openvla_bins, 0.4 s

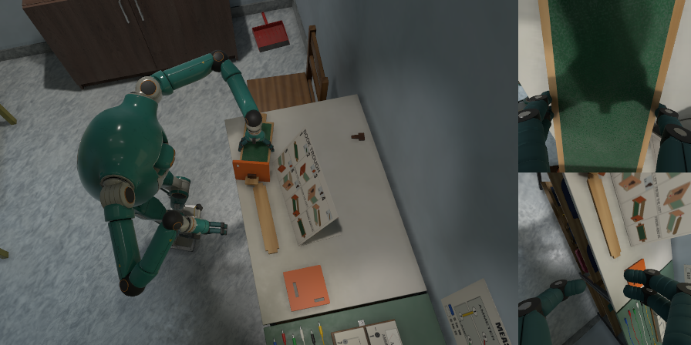R -158 228 1673, 59 26 76, 80 -16 -57, 47, tips 0 -32 130, 12 32 130, -12 31 130. L -14 -113 2048, 4 49 87, 99 7 -9, 126, tips 0 77 144, 12 -77 145, -12 -77 145. Base. Camera 1827, -6 -43 -90

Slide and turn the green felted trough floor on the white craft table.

128 128 128 128 128 128 94 128 128 128 128 128 128 128 128 128 119 129 128 127 116 103 245 128 128 128 128 128 128 128 128 128 128 128 128
